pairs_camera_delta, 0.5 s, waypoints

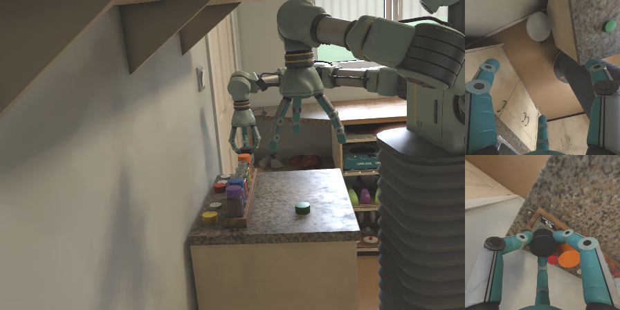R 49 -22 1660, 10 96 28, -4 28 -96, 38, tips 0 -25 146, 23 14 146, -24 14 146. L 153 -40 974, 10 95 28, -5 -28 96, 142, tips 0 82 147, 71 -41 147, -71 -41 147. Base. Camera 568, -10 -95 -28

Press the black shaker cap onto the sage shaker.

R: position x=+2 y=+14 z=+4 grip=-15 thumb thumb_x=+0 thumb_y=+25 thumb_z=-12 index index_x=-32 index_y=-18 index_z=-20 middle middle_x=+33 middle_y=-17 middle_z=-21 | L: position x=+0 y=+0 z=+0 | base forward=+0 left=+0 turn_left=+0.0
